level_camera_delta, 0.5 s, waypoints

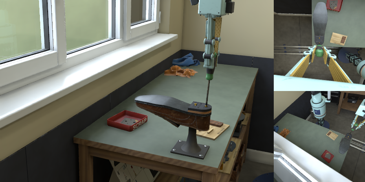R 269 284 1250, 1 100 0, 48 0 88, 31. Base. Camera 1429, 1 31 95, 100 -2 0

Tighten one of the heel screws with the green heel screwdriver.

R499502498500585500469 B500500500
